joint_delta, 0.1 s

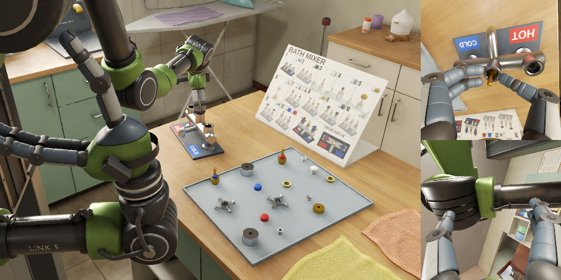R joints 2 -44 135 0 95 0, 76 -219 1464, -72 3 69, -69 2 -72, 126, tips 0 -75 146, 12 74 147, -12 74 147. L joints 57 10 84 -20 -68 -141, 323 635 975, 1 -13 -99, -4 99 -13, 23, tips 0 21 130, 12 -19 130, -12 -20 131. Torso joints 843. Base. Camera 220 -660 1666, 10 84 -53, 99 -11 0

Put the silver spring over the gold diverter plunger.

Ri500500500m500500500 L501499517502486494501t500501500i500500500m500499500 B500500500
